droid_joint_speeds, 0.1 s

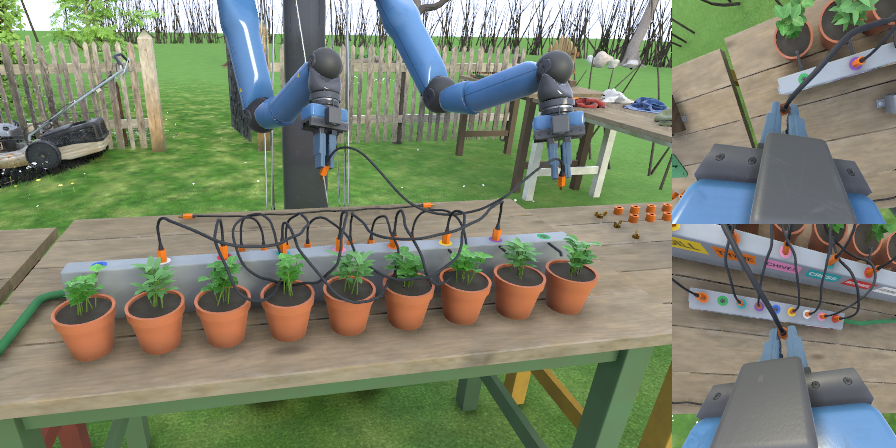R joints -30 13 113 -18 -103 2, 528 -37 227, 47 -8 -88, 29 -93 23, 12. L joints 26 35 79 11 -91 -52, 664 450 227, 43 -1 -90, -44 -88 -20, 12. Torso joints 749. Base. Camera 1506 -200 518, -90 18 -40, 18 98 2

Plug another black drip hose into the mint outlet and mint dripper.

[-0.49, 0.12, -0.38, -0.24, 0.39, 0.96, 1.00, 0.06, -0.13, 0.06, 0.36, 0.23, 0.39, 1.00, 0.000, 0.000, 0.000, 0.00]
